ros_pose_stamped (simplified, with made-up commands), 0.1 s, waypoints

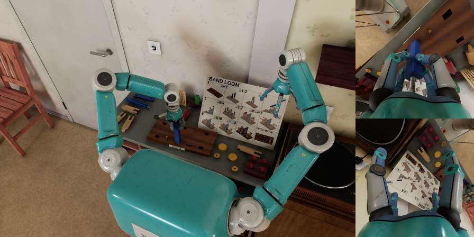R 524 -248 361, 0 0 -100, 1 100 0, 126, tips 0 -73 123, 72 0 123, 0 72 123, -72 0 123. L 407 191 153, -3 -2 -100, -11 99 -2, 16, tips 0 11 122, 12 0 121, 0 -19 122, -16 0 120. Base. Camera -344 -277 1125, 60 36 -72, 44 -89 -8
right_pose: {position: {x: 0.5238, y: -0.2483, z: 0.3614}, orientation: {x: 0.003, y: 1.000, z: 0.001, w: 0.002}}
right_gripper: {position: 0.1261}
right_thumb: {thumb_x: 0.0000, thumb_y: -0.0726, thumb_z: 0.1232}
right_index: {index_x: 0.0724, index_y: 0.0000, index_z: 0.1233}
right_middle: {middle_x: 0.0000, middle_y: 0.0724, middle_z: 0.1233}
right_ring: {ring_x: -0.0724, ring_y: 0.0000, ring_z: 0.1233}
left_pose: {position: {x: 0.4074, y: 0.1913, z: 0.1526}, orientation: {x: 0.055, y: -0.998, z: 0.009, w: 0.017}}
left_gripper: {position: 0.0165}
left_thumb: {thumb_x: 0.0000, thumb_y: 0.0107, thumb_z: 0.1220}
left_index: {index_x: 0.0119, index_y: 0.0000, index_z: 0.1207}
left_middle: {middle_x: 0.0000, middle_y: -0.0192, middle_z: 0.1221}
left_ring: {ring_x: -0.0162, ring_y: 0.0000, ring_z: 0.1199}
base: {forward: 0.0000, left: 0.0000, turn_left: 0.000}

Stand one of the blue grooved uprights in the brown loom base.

right_pose: {position: {x: 0.5245, y: -0.2479, z: 0.3611}, orientation: {x: 0.000, y: 1.000, z: 0.000, w: 0.000}}
left_pose: {position: {x: 0.4074, y: 0.1914, z: 0.1346}, orientation: {x: 0.055, y: -0.998, z: 0.007, w: 0.020}}
left_gripper: {position: 0.0025}
left_thumb: {thumb_x: 0.0000, thumb_y: -0.0223, thumb_z: 0.0920}
left_index: {index_x: -0.0296, index_y: 0.0000, index_z: 0.0765}
left_middle: {middle_x: 0.0000, middle_y: 0.0261, middle_z: 0.0781}
left_ring: {ring_x: 0.0230, ring_y: 0.0000, ring_z: 0.0838}
